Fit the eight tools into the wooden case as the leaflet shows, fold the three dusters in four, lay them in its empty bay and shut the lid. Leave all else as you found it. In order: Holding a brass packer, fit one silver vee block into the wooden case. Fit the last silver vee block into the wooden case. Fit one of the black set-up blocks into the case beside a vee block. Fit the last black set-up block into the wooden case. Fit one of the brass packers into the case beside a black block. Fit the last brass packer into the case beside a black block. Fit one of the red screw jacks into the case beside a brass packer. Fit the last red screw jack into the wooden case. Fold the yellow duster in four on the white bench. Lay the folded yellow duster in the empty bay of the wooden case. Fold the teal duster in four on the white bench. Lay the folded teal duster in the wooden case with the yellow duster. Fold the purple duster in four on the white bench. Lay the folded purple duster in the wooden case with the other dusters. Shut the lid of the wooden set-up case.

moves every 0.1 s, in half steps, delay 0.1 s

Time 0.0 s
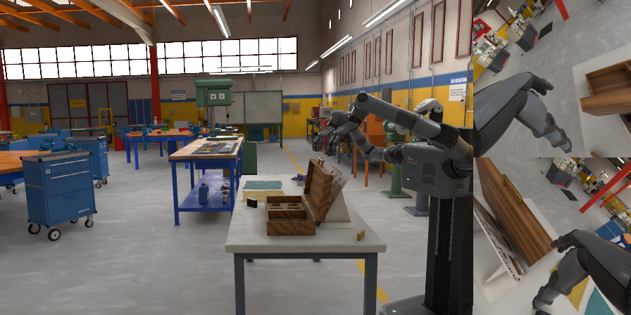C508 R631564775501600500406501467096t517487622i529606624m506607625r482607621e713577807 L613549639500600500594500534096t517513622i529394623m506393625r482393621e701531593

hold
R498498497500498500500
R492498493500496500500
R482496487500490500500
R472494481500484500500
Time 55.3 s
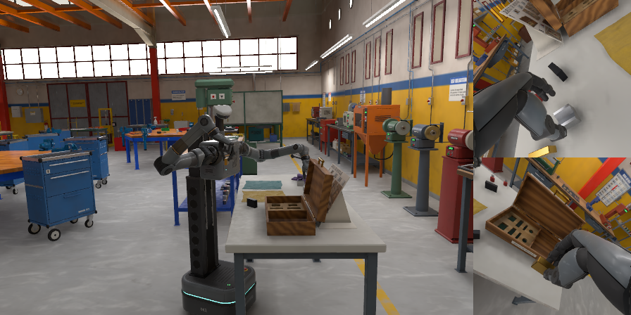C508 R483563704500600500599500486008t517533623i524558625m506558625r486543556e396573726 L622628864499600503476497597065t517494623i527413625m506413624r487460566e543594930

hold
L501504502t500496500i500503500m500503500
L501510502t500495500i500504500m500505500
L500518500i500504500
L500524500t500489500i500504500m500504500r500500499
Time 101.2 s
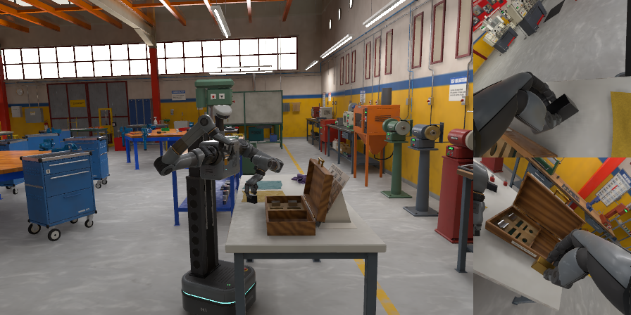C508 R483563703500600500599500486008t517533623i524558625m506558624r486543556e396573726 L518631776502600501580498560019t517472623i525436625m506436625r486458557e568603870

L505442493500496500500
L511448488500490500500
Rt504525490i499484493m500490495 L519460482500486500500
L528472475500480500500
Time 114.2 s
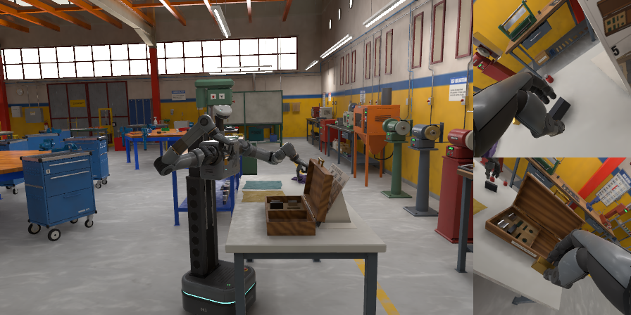C508 R483563703500600500599500486008t517533623i524558625m506558624r486543556e396573726 L609616817499600499400499491048t517485624i526421625m506421625r487460566e566594901

L541506523500468500500
L537510521500470500500
L529516518500474500500
L523526513502482499500
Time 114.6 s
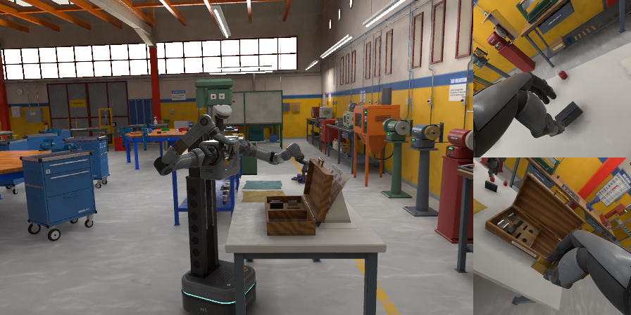C508 R483563704500600500599500486008t517533623i524558625m506558624r486543556e396573726 L617618821498600499404498471048t517485624i526421625m506421625r487460566e567595898

L516532510502488499500
L509532505500492500500
L502530503
L501522502
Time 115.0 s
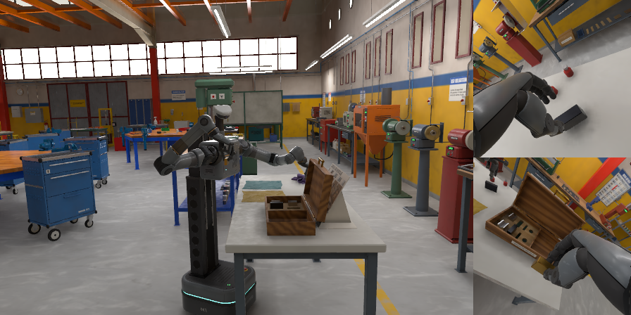C508 R483563704500600500599500486008t517533623i524558625m506558624r486543556e396573726 L621624823499600499408498460048t517485624i526421625m506421625r487460566e566597897

L501514502
L500506500
hold
L498500501
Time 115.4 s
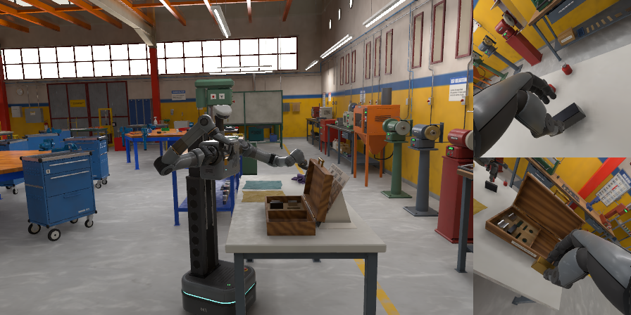C508 R483563704500600500599500486008t517533623i524558625m506558624r486543556e396573726 L621627823499600499408498460048t517485624i526421625m506421625r487460566e566598897

hold
Lt500496500i500503500m500504500
L500502500t501494499i500502500m500503499
L500508500t501484498i499507499m500508498r500500498
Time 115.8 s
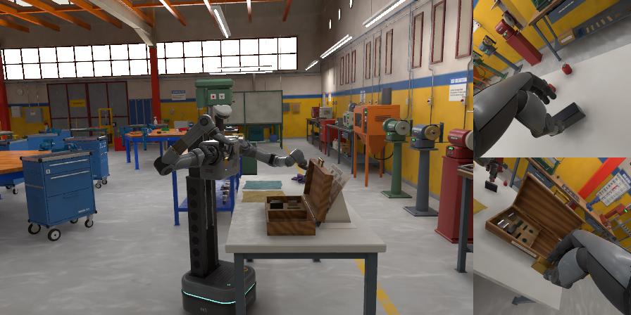C508 R483563704500600500599500486008t517533623i524558625m506558624r486543556e396573726 L621627823499600499408499460045t517483624i526422625m506423625r487460566e565598897

L500516500t500497499i500502499m500502499r500500501
L500520500t500503500i500501500r500500501
L498526501m500498501e497502505
L498530501
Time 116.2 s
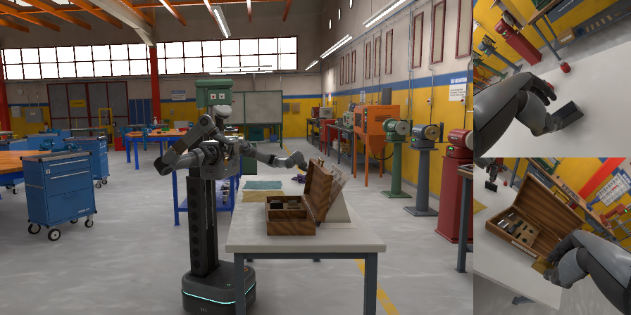C508 R483563704500600500599500486008t517533623i524558625m506558624r486543556e396573726 L621631823499600499408498460037t517479623i526425624m506426624r487460567e565599897

L498532501
L500530500
L500524500
L500516500
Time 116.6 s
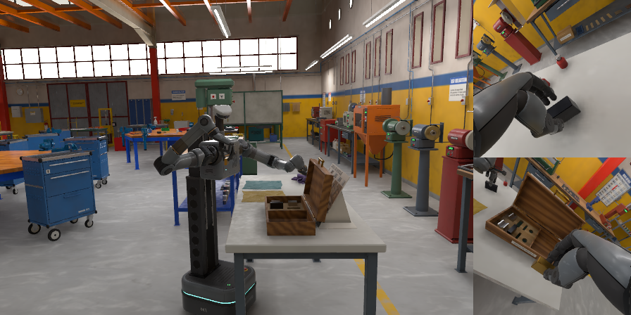C508 R483563704500600500599500486008t517533623i524558625m506558624r486543556e396573726 L621638823499600499408498460040t517481623i526425625m506425625r487460567e564601898

L498510501
L498508501
hold
hold
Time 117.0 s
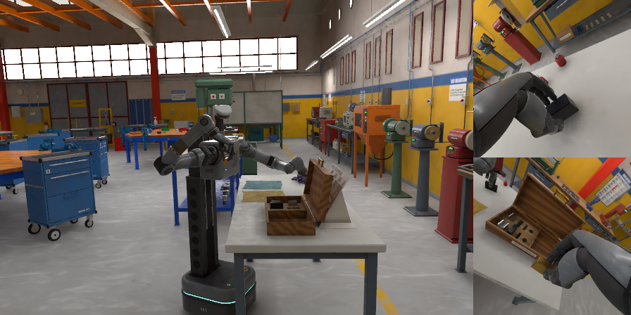C508 R483563704500600500599500486008t517533623i524558625m506558624r486543556e396573726 L620640823499600499408499460040t517481623i526425625m506425625r487460567e563602898

hold
Lt500495501i500505500m500505500
hold
Li500505500m500505500
Lt500495500i500505500m500505500
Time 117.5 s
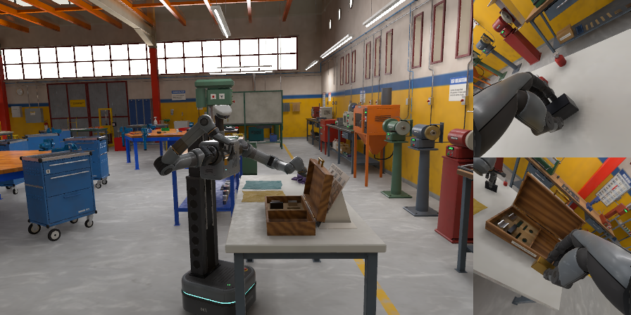C508 R483563704500600500599500486008t517533623i524558625m506558624r486543556e396573726 L620640823499600499408498460032t517477624i526429625m506429625r487460567e563602898

Lt500495500i500505500m500505500
Lt500495500i500505500m500505500
Lt500495500i500501500m500501500
L500500500t500499500i500501500m500501500
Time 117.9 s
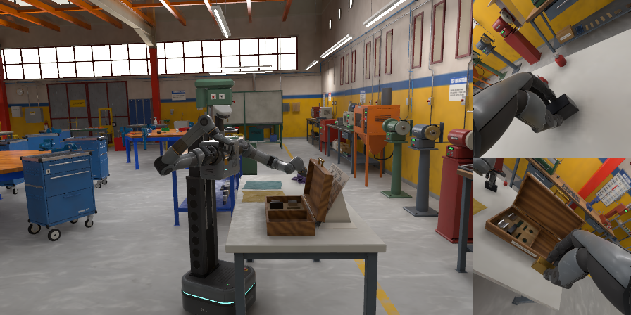C508 R483563704500600500599500486008t517533623i524558625m506558624r486543556e396573726 L620640823499600499408499460023t517473624i525433625m506433625r487460567e563602898

Lt501487496i499507498m500506497r500500499
Lt502476491i499513496m500513495r500500497
Lt503468487i499517495m500516493
Lr500500497
Li499516494m500516493r500500497
Lt504469487r500500497
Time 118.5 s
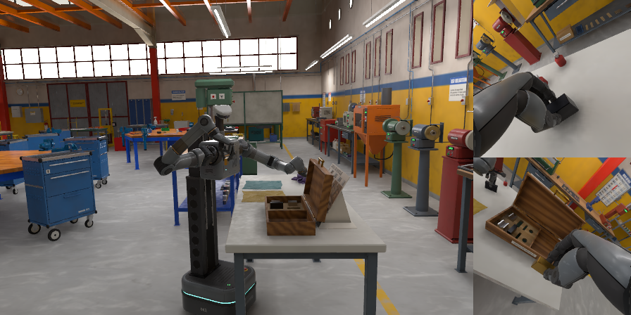C508 R483563703500600500599500486008t517533623i524558625m506558624r486543556e396573726 L620640823499600499408499460019t517470623i525435625m506435624r487459563e563602898

Lr500500497
hold
Li499516495r500499497
L500496500
L500490500
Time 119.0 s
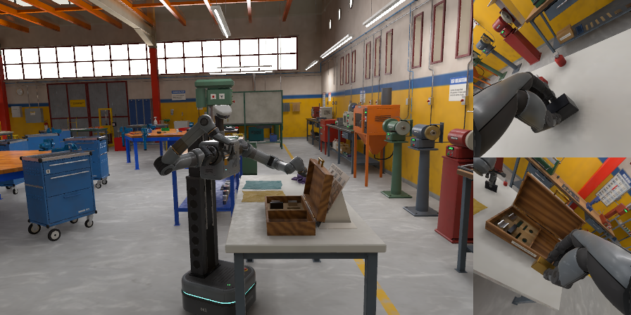C508 R483563704500600500599500486008t517533623i524558625m506558624r486543556e396573726 L620640823499600499408498460019t517470623i525435624m506435624r487459560e563602898

L500478500r500499498
L500464500
L498450501
L498436501
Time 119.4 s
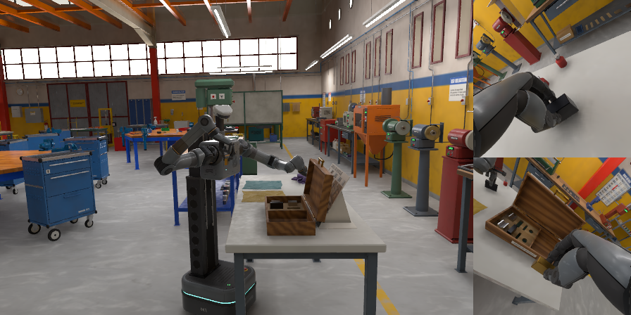C508 R484563704500600500599500486008t517533623i524558625m506558624r486543556e396573726 L621637823498600499408498460019t517470623i525435625m506435624r487458557e564601898

L497434500500502500500e513476500
L493438498500506500500e511476501
L488448497500510500500e507482505
L481456495500516500500e502486512
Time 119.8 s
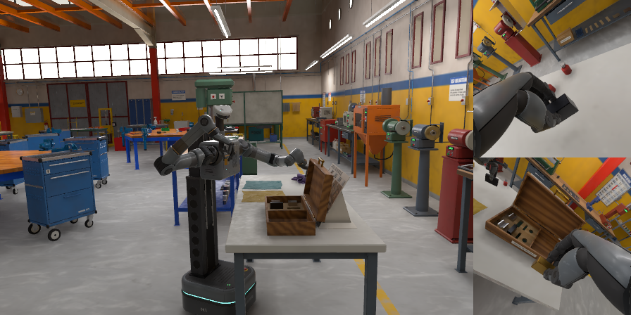C508 R484563703500600500599500486008t517533623i524558625m506558624r486543556e396573726 L620624823498600499407498463019t517470623i525435625m506435624r486458556e566596898

L475468494500522500500e498488517
L470476491500528500500e495492522
L464482487500532500500e493494523
L463486489499534498500e492494525
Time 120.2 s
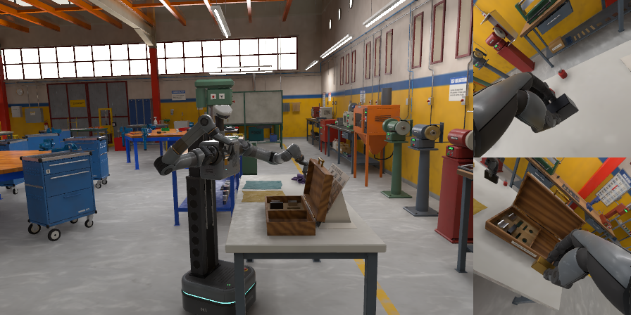C508 R483563704500600500599500486008t517533623i524558625m506558624r486543556e396573726 L615619822498600500403498477019t517470623i525435625m506435624r486458556e566595901

L463486489499534498500e492492525
L463486489500534500500e492492522
L462484487500534500500e492492519
L462486487500534500500e492492519
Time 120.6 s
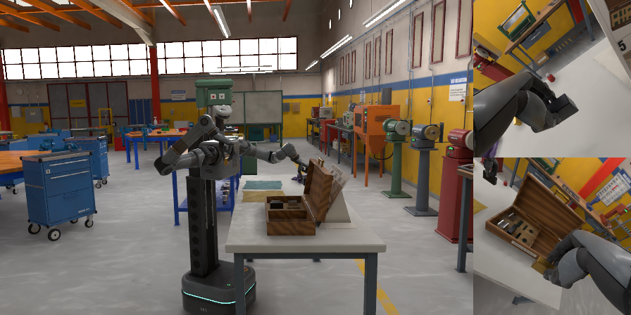C508 R483563704500600500599500486008t517533623i524558625m506558624r486543556e396573726 L607617819499600500400499503019t517470623i525435625m506435624r486458556e564594906

L462488487500534500500e492492522
L463486489499534498500
L463486489500534500500
L464486487500534500500
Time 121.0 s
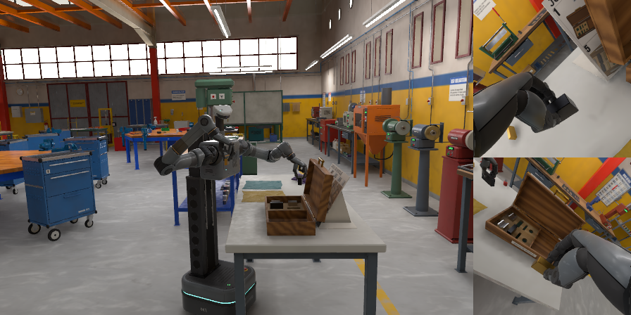C508 R483563703500600500599500486008t517533623i524558625m506558624r486543556e396573726 L599615816500600500404500528019t517470623i525435625m506435624r486458556e562592910

L465486485499534498500
L467488481500534500500
L473488476500534500500t505470487i499517494r500499500
L475490469500534500500
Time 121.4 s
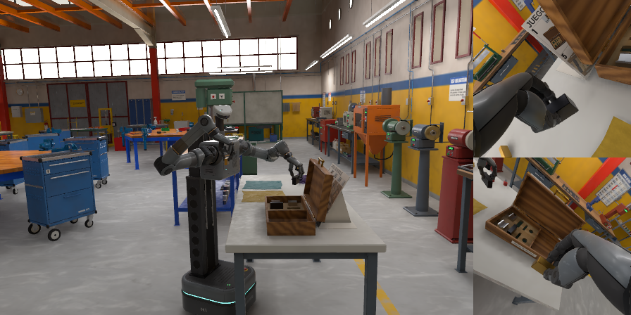C508 R483563704500600500599500486008t517533623i524558625m506558624r486543556e396573726 L591613812500600500416500554019t517470623i525435625m506435624r486458556e561591912

L479494463500534500500
L480494459498534501500
L482494455498534501500
L484494457500534500500
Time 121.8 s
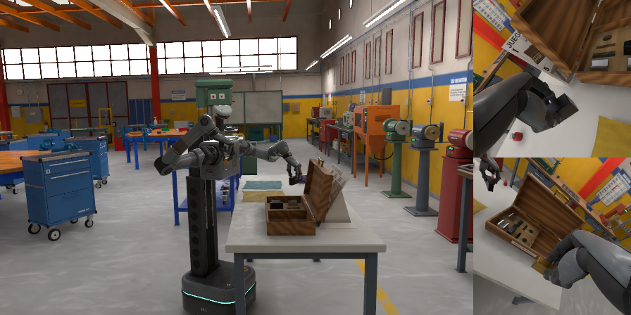C508 R483563703500600500599500486008t517533623i524558625m506558624r486543556e396573726 L587612805500600500430500572019t517470623i525435625m506435624r486457556e562592909

L484494454499534498500
L485494456497534500500
L484496457498534501500
L482494455500534500500
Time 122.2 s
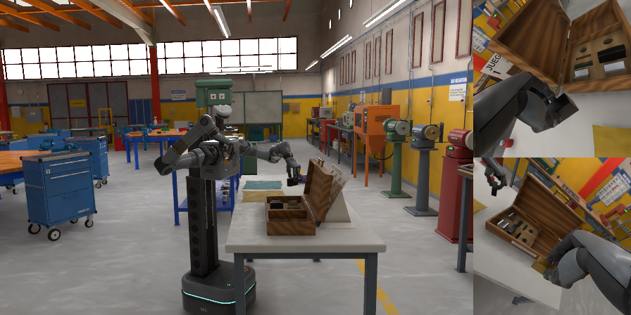C508 R483563703500600500599500486008t517533623i524558625m506558624r486543556e396573726 L584613794500600500454500589019t518470623i525435625m506435624r486457556e566593901

L482494455500534500500
L484494454500534500500
L485494456499532498500
L484494454497530500500
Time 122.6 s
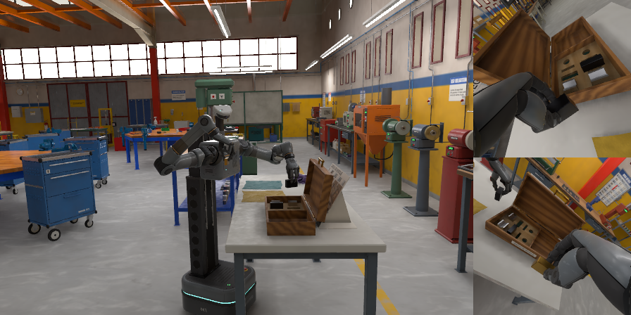C508 R483563703500600500599500486008t517533623i524558625m506558624r486543556e396573726 L581613785500600501475499597019t518470623i525435625m506435624r486457556e569593894

L487494452498526501500
L490496446500522500500
L492496442500518500500
L494496438500512500500
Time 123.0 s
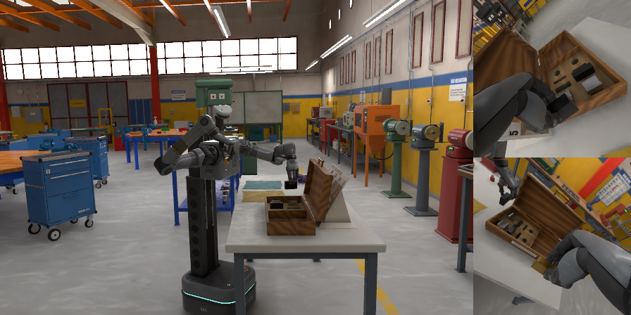C508 R483563704500600500599500486008t517533623i524558625m506558624r486543556e396573726 L578613774500600500495500600019t518470623i525435625m506435624r486457556e571593883

L496498437500508500500
L497498436500506500500
L497496436500504500500
L497496436500504500500
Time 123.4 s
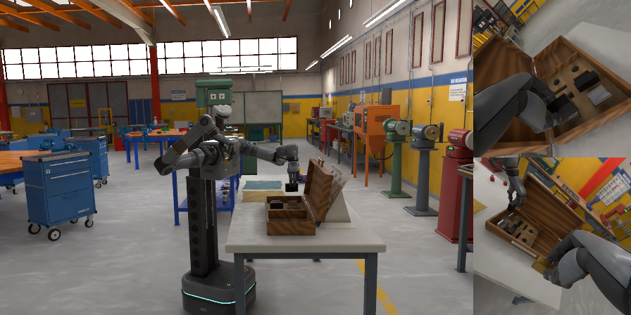C508 R483563703500600500599500486008t517533623i524558625m506558624r486543556e396573726 L578614760499600501502499600019t518470623i525435625m506435624r486457556e572592869

L497498438
L498502446499504498500
L498508456497504500500
L498514466
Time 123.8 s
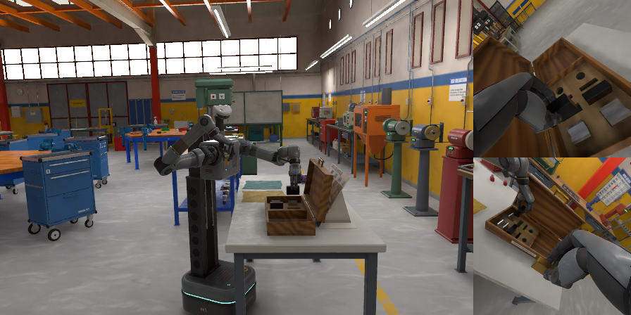C508 R483563703500600500599500486008t517533623i524558625m506558624r486543556e396573726 L577615747499600502505498600019t518470623i525434625m506435624r486457556e571589856

L498518478500502500500
L500522490
L499526498e497508502
L498530501e498510507
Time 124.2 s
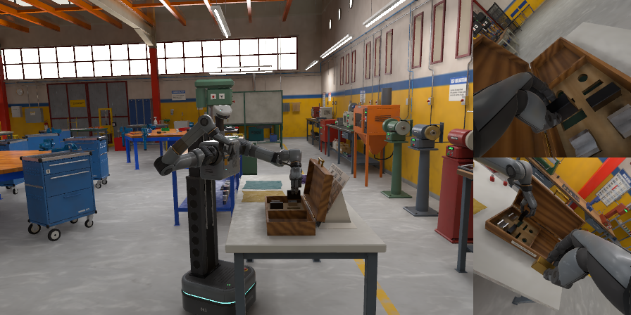C508 R483563703500600500599500486008t517533623i524558625m506558624r486543556e396573726 L577621741499600502507498600019t518470623i525434625m506435624r486457556e569591851

L500524503e498510507
L500520503e498510504
L498512501e497508502
L498508501e498504501
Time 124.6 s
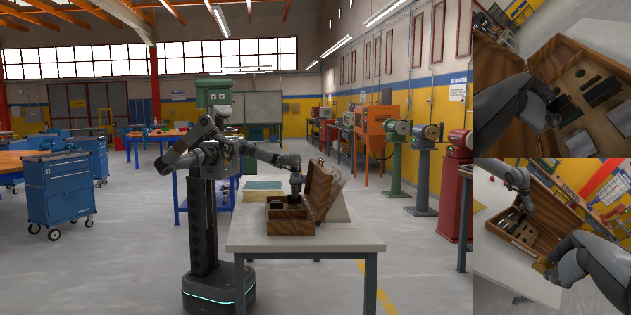C508 R483563703500600500599500486008t517533623i524558625m506558624r486543556e396574726 L577627741499600502507498600019t518470623i525434625m506435624r486457556e569593852

L498500501e500500503
Le500500503
hold
hold
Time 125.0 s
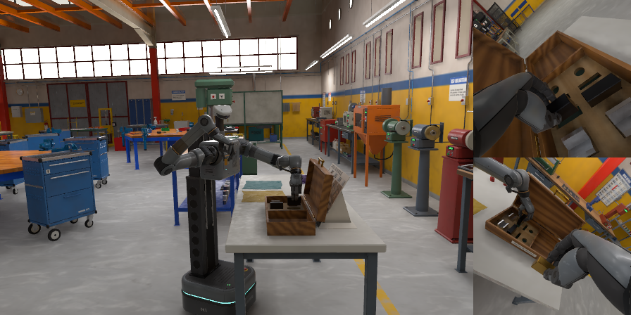C508 R483563703500600500599500486008t517533623i524558625m506558624r486543556e396573726 L577628741499600502507499600019t518470623i525434625m506435624r486457556e569593852

hold
Lt503470488m500515494
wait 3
L498496501
L498498501
